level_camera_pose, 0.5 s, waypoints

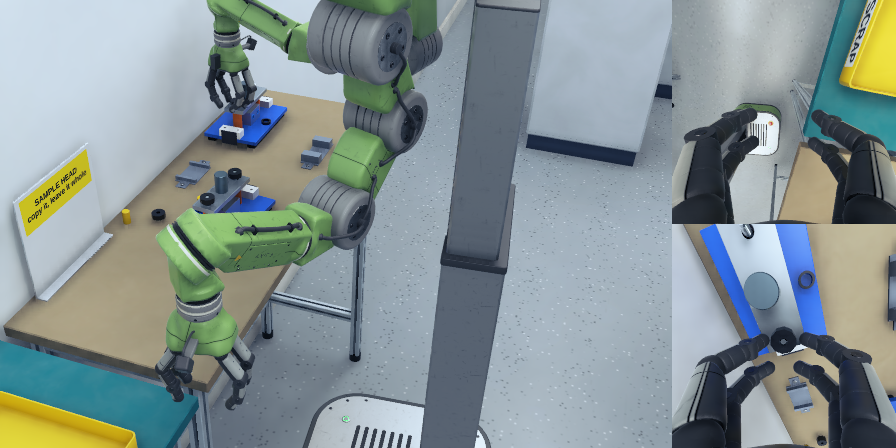R -231 856 1726, 0 100 0, 81 0 -58, 33, tips 18 -24 146, 18 25 146, -18 19 145, -18 -19 145. L -166 850 806, 0 100 0, -99 0 17, 60, tips 18 38 147, 18 -38 147, -18 -38 147, -18 38 147. Base. Camera 1836, 1 57 82, 100 -2 0
R442714682500600500581500442033t500500500i500500500m500500500r500500500 L459712452500600500401500517060t500500500i500500500m500500500r500500500 B500500500

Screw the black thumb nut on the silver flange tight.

R444714681500600500600500492009t500517496i500478495m500482496r500519496 L459712452500600500401500517061
